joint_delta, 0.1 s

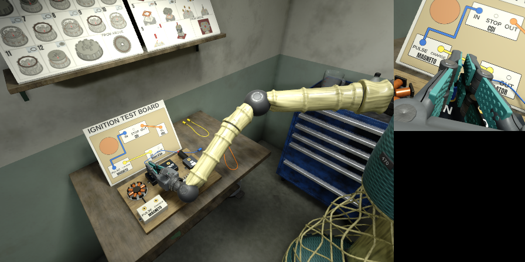R joints 84 10 60 64 8 86 121, 1050 -84 98, 85 -53 -4, -53 -85 -1, 7. Torso joints 734. Camera 734 532 803, 12 -79 -61, -99 -12 -3

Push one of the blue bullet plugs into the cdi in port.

R496500501498505495499494
